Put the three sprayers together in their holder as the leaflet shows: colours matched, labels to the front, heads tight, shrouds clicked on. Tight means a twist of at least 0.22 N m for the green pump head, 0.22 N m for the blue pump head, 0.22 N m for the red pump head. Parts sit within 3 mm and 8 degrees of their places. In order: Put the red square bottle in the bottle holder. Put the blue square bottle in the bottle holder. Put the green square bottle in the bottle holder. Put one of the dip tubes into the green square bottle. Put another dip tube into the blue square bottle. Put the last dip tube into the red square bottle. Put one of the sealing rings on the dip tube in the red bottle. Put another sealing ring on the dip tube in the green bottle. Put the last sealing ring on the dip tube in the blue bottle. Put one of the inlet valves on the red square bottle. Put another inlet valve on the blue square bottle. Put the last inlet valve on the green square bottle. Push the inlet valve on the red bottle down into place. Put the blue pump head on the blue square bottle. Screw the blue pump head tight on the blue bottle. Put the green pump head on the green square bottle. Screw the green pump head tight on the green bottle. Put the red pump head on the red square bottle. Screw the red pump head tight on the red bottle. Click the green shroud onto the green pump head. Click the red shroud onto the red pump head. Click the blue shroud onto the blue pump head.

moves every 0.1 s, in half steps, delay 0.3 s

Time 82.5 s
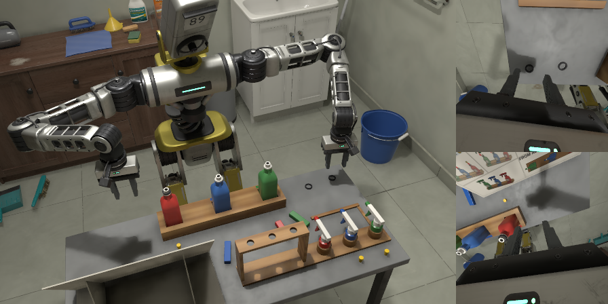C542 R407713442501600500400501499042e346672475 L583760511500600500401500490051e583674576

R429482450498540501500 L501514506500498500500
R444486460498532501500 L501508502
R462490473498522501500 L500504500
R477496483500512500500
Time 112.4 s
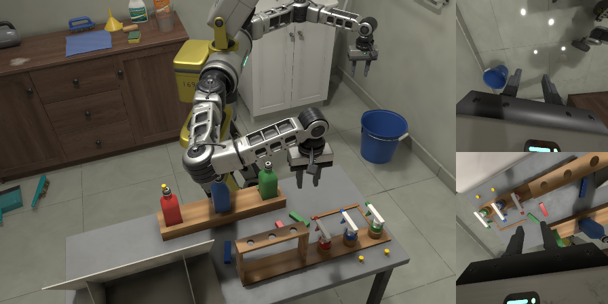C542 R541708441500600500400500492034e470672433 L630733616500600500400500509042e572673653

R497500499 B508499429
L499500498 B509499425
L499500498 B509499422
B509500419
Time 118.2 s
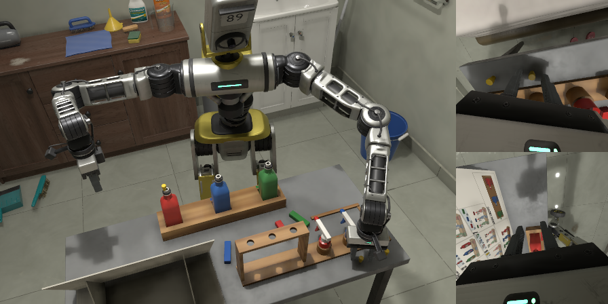C542 R394708452500600500461500592034e365672516 L588772424500600500401500513040e600690490

hold
hold
L500500500500500500497
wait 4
L500482500
L500460500
L498432501e517462506
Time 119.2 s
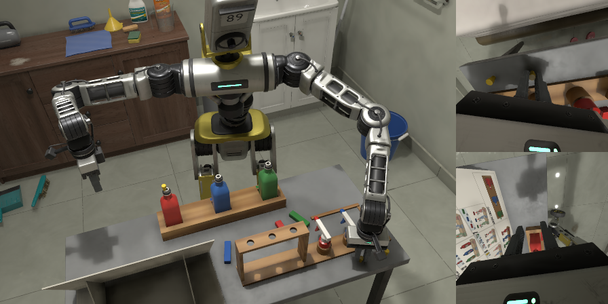C542 R394708452500600500461500592034e365672516 L588772424500600500401500513013e600690490

L493412504500502500500
L476400511500508500500
L456402520501516502500
L432416530501524502500
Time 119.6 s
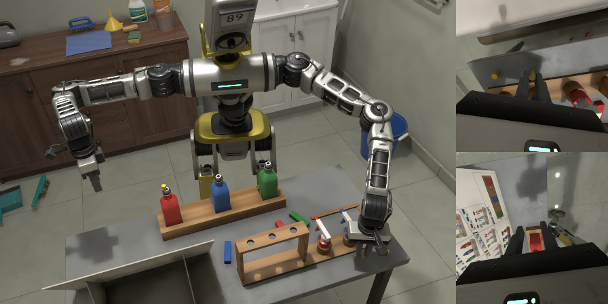C542 R394708452500600500461500592034e365672516 L587761424500600500401500513013e604683492

L415436540502530499500
L404454546502536499500
L398468547501538502500e491486487
L395474549501538502500e484484479
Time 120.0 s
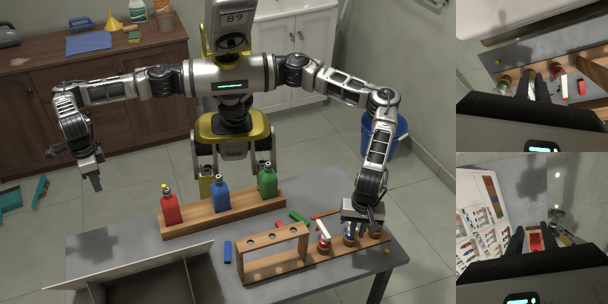C542 R394708452500600500461500592034e365672515 L576742430500600499403500526013e607676494

L393476550500538500500
L395476549500540500500
L395476549501540502500
L395476549503538501500
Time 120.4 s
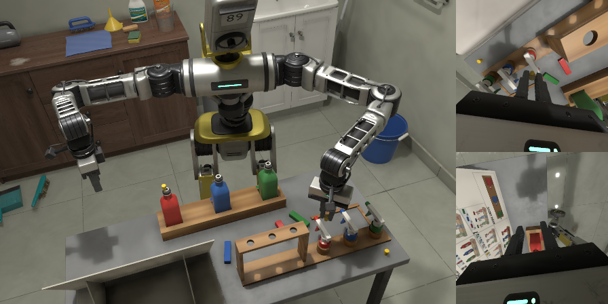C542 R394708452500600500461500592034e365672516 L552734441500600499416501555013e604673491

L395476549503538501500e447486454
L395474549500538500500e439484451
L395476549500538500500e435484453
L395476549501538502500
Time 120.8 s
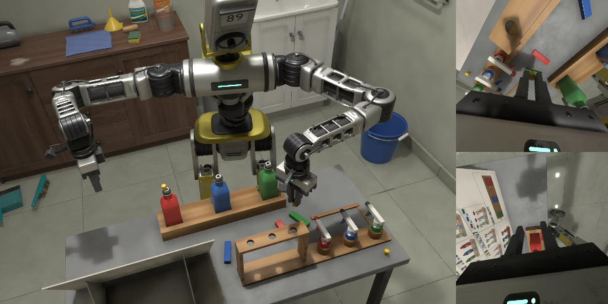C542 R394708452500600500461500592034e365672516 L529729452500600500436500576013e595672482

L395476549501538502500
L395472549500538500500
L397474550500538500500
L400478546501536502500
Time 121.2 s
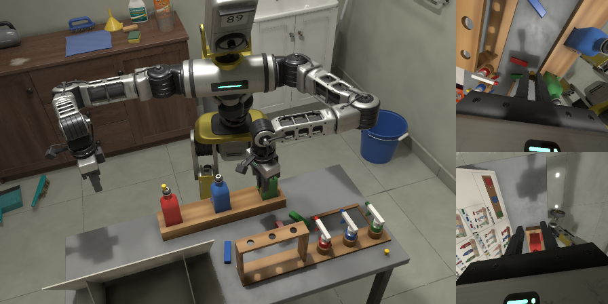C542 R394708452500600500461500592034e365672515 L507724463500600500460500591013e578668472

L409482541501532502500
L428494535501526502500
L447508524499520503500e445494496
L473518513e470500499
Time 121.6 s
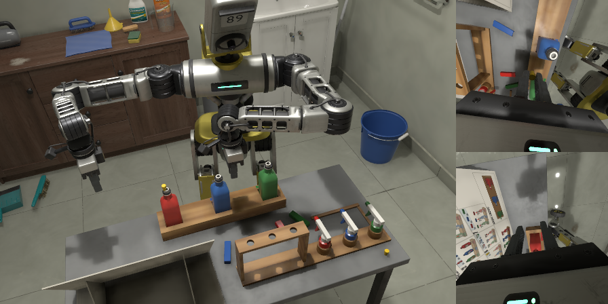C542 R394708452500600500461500592034e365672515 L488719472500600500482500598013e557666466

L491518505500504500500e490506499
L500514500e497510499
L499508498
hold
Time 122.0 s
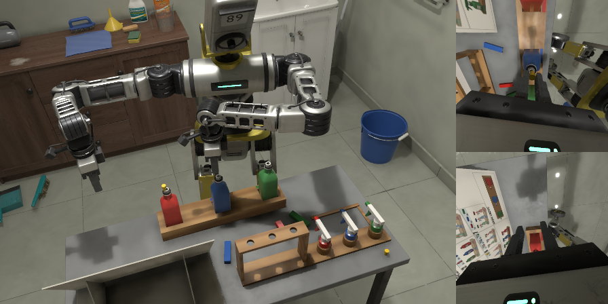C542 R394708452500600500461500592034e365672516 L479721476500600500494500600013e550666466

hold
hold
hold
hold
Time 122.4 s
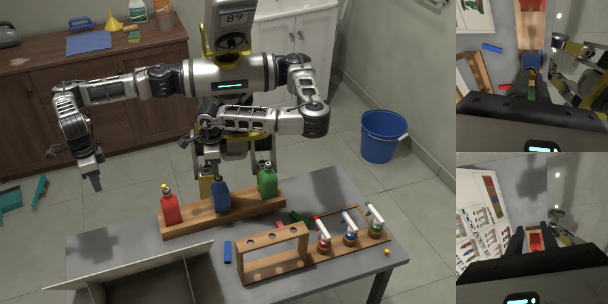C542 R394708452500600500461500592034e365672516 L478722476500600500495500600013e550667466

L504502500
L507504501
L509506500
L511506499
L509506500
L505508502
L500498500
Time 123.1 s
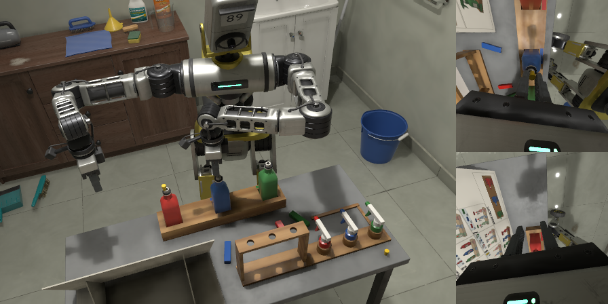C542 R394708452500600500461500592034e365672516 L480723476500600500495500600013e552668466

hold
hold
hold
hold
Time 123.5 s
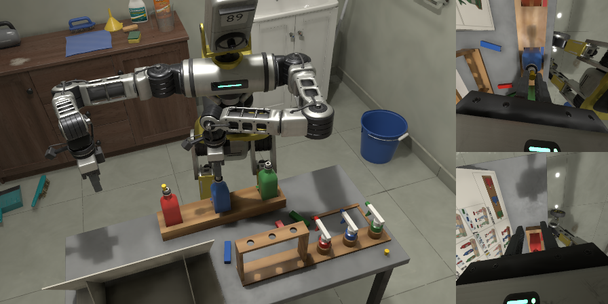C542 R394708452500600500461500592034e365672516 L481724476500600500495500600013e552668466

hold
L496496500
L491494500
L488494500
L491498500
hold
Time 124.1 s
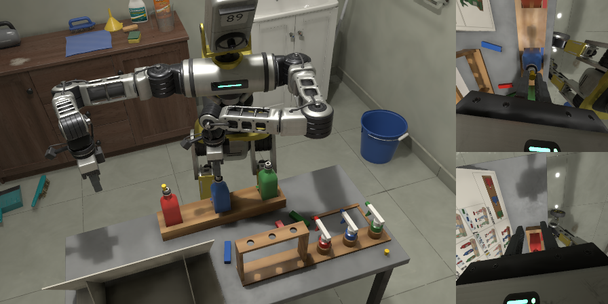C542 R394708452500600500461500592034e365672516 L480723476500600500495500600013e551667466

hold
hold
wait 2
L502500499
L506504499
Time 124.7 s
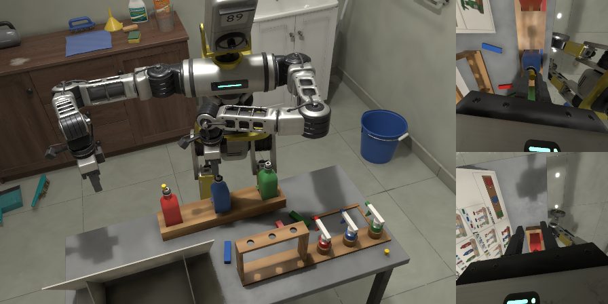C542 R394708452500600500461500592034e365672516 L479723476500600500495500600013e550667466

L511506499
L511506499
L509506500
L504510500
L502512499
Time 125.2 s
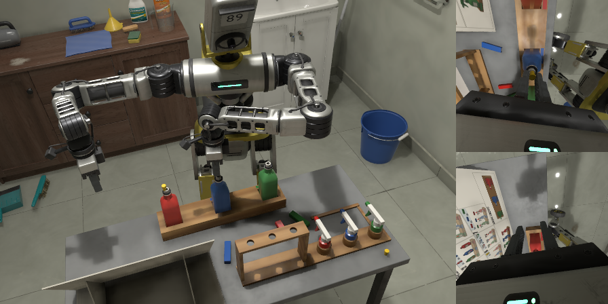C542 R394708452500600500461500592034e365672516 L481724476500600500495500600013e552668466

L500512500
L500510500
L500510500
L500512500
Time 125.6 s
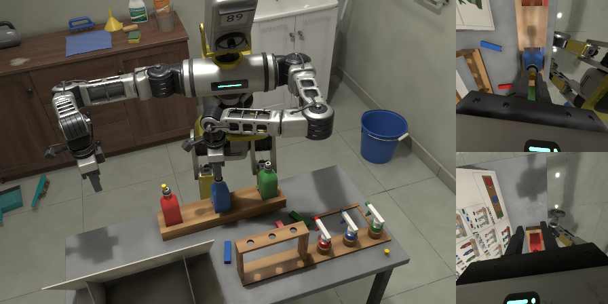C542 R394708452500600500461500592034e365672516 L481726476500600500495500600013e553669466

L500512500
hold
L500500500
hold
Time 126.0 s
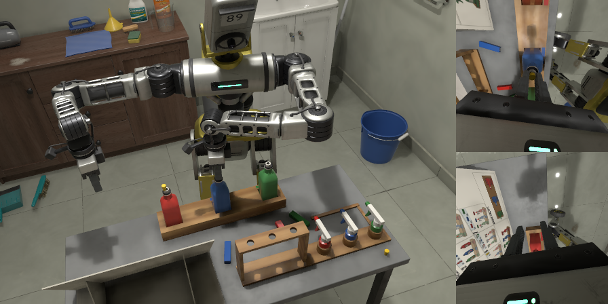C542 R394708452500600500461501592034e365672516 L481728476500600500495500600013e553670466

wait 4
L500500500500500500521
hold
hold
hold
L500492500
